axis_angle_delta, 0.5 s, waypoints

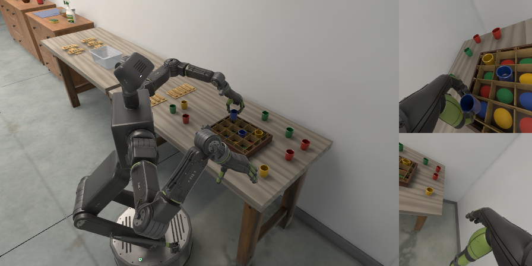R 349 -431 292, 0 0 -100, 100 0 0, 96, tips 15 -12 123, 21 106 124, 4 106 125, -13 107 122, -28 104 102. L 575 222 115, -1 0 -100, -97 25 0, 37, tips 15 -18 124, 24 -70 126, 6 -71 125, -10 -41 58, -22 -41 52. Base. Camera 88 -1054 1012, 17 77 -62, 98 -22 0

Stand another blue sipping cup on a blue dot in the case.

right position: 0.0 0.0 0.0
left position: 0.0 0.1 -0.8; rotation: 0.07 0.03 -1.00 0.5; gripper: 2.3; thumb: 0.0 -0.6 -0.1; index: -0.1 0.3 0.0; middle: 0.0 0.3 -0.1; ring: 0.0 0.0 0.0; little: 0.0 0.0 0.0
base: 0.0 0.0 0.0
